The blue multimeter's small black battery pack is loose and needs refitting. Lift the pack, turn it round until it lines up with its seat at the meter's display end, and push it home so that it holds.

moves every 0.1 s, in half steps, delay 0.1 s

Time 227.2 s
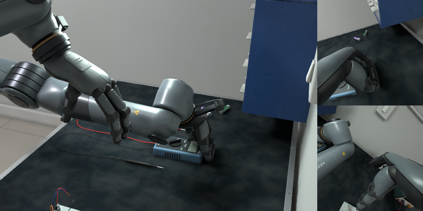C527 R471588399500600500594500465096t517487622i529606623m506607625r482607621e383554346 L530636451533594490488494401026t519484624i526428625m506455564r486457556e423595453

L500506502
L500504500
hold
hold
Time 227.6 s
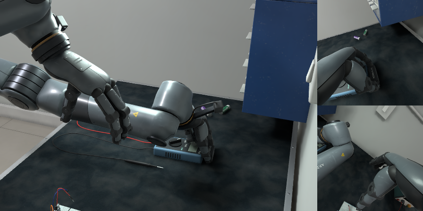C527 R471588399500600500594500465096t517487622i529606624m506607625r482607621e383554346 L530637451534594490487494401026t518484624i526428625m506455564r486457556e423596454

L496510500
L494516503502500502500
L494524505
L492532505502502504500
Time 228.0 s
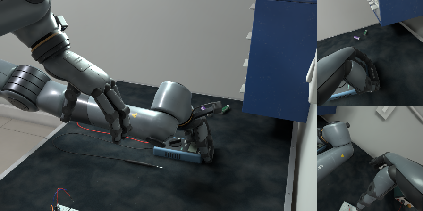C527 R471588398500600500594500465096t517487622i529606623m506607625r482607621e383554346 L530638451534594491487495401026t520484624i526428625m506455564r486457556e423597454

L491538507503502506500
L491544507503500508500t498479496
R504502502 L489548507
L489550507
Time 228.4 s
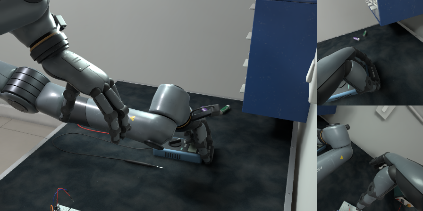C527 R470588398500600500594500465096t517487622i529606624m506607625r482607621e383554346 L529638451534594492484498401026t521484624i526427625m506455564r486457556e423599455

hold
hold
hold
L493540507
L494530505
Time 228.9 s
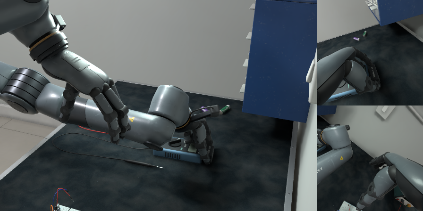C527 R470588398500600500594500465096t517487622i529606623m506607625r482607621e383554346 L529638451534594493484498401026t521484624i526428625m506455564r486457556e423599455

L496520502497496506500
L498510502
L500504502
L500498500498498502500
